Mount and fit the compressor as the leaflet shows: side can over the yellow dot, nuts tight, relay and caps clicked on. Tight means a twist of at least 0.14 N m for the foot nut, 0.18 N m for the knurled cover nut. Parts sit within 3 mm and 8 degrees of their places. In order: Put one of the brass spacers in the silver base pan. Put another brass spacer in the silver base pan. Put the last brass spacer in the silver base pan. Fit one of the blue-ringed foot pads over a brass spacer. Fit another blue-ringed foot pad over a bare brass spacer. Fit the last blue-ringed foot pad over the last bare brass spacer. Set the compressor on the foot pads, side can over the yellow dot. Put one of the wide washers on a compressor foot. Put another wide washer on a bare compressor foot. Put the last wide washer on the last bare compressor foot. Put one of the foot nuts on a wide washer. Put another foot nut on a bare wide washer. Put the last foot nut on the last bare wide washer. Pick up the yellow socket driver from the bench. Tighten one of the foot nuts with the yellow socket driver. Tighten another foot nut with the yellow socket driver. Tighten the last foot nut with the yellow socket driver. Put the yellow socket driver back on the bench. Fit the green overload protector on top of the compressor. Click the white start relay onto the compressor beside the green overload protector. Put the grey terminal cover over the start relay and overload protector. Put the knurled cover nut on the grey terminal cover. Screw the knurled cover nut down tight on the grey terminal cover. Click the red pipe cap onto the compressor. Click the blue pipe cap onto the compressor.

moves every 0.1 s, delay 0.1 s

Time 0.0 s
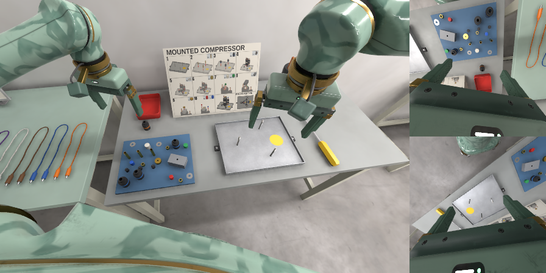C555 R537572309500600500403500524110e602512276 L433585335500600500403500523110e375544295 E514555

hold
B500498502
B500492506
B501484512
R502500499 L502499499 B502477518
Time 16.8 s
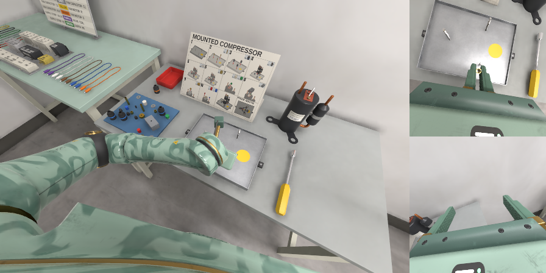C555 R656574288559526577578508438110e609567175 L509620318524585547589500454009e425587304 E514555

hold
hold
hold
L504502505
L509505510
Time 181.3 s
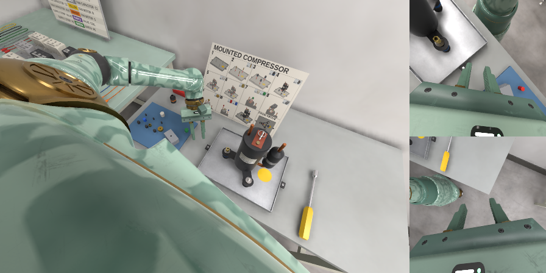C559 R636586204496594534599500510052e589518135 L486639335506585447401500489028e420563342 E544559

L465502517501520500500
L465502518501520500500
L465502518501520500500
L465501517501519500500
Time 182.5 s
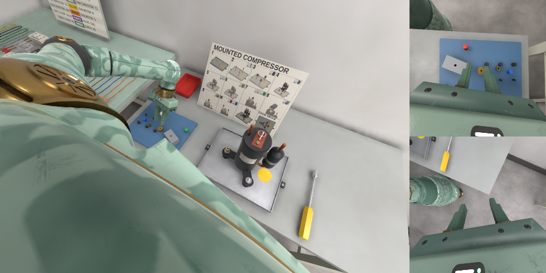C559 R636586204496594534599500510052e589518134 L442641356465586462427500568028e412556340 E544559

L466508516500518501500
L471514513500515501500
L477517509500511501500
L488512505500506501500
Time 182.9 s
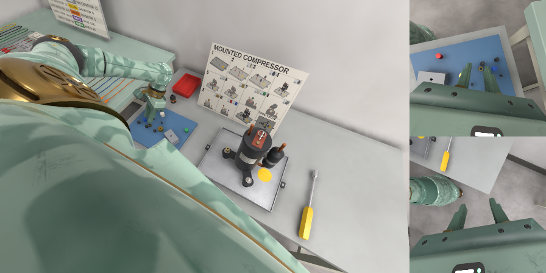C559 R636586204496594534599500510052e589518135 L429644362456585471446500584028e410555339 E544559

hold
L500500500
hold
L500502500500500500495
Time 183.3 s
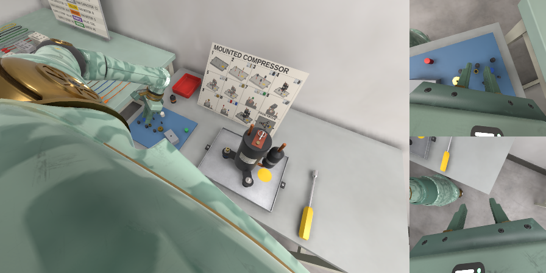C559 R636586204496594534599500510052e589518135 L425648364454585474451500587028e410557338 E544559

L500510501500501499500
L501519502
L501523502
L500522501501500500500
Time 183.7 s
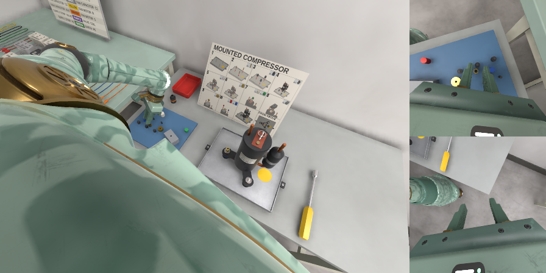C559 R636586204496594534599500510052e589518135 L426652364454585474452501587023e411559338 E544559

L500516500
L500510499
hold
L500501500
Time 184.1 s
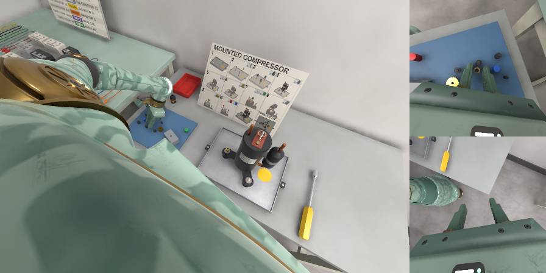C559 R636586204496594534599500510052e589518134 L426659364454585474451500587023e414565338 E544559

hold
L500500500500500500477
hold
hold
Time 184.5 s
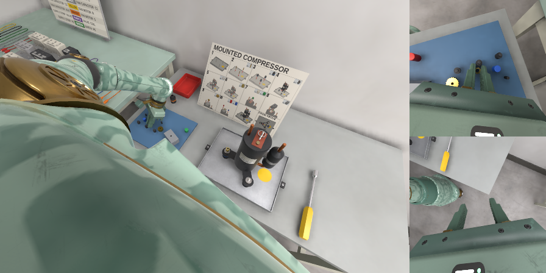C559 R636586204496594534599500510052e589518135 L426659364454585475452500587012e415565338 E544559

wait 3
L500497500
L500486500
L500473500
L499468500
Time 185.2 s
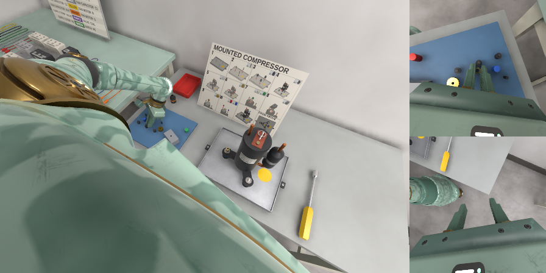C559 R636586204496594534599500510052e589518134 L426657364454585475452500587012e414563338 E544559

L499471499
L499482499
hold
L500499500
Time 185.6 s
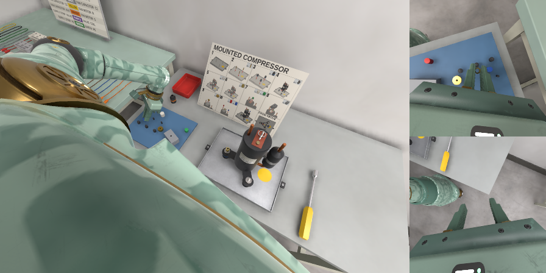C559 R636587204496594534599500510052e589518135 L426646364454585475452500588012e409555338 E544559

hold
L501498499500501500500
L507489495501503498500
L515480490502505496500
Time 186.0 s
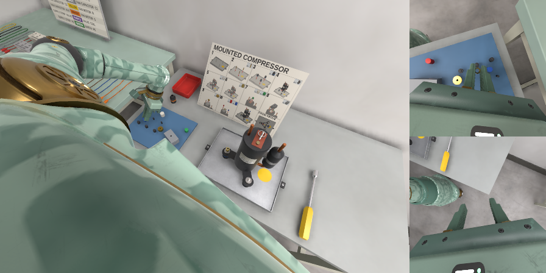C559 R636586204496594534599500510052e589518135 L426646364454585475452500588012e409555338 E544559

L524481483504508492500
L531488479504511489500
L533495477504513488500
L533500477504513487500
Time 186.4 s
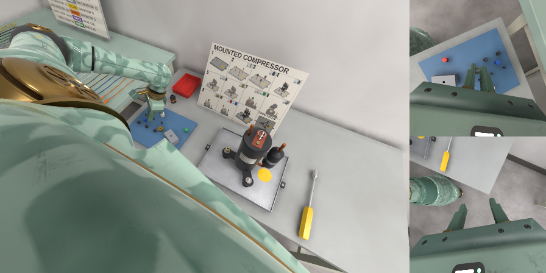C559 R636586204496594534599500510052e589518135 L435639358460591485462499593012e405548338 E544559

L533504478503513487500
L533505478502513487500
L533505477502514487500
L532503477501514487500
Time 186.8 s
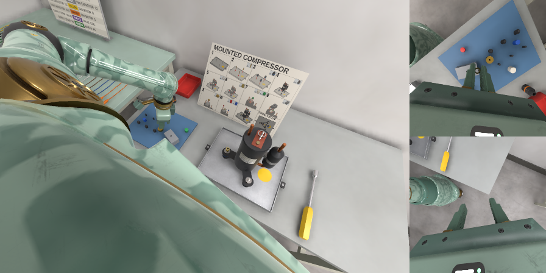C559 R636586204496594534599500510052e589518135 L449640349475597495481500598012e404547337 E544559

L532501477500515487500
L533499476499515488500
L533497475499515489500
L532495475498516490500
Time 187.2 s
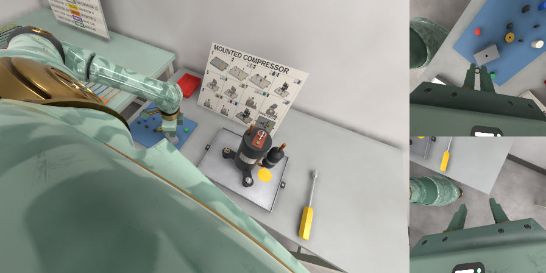C559 R636586204496594534599500510052e589518135 L461641341491600500500500600012e404550337 E544559

L532493474497516491500
L532490474497516492500
L532488474496517493500
L531487474496518494500e515514505
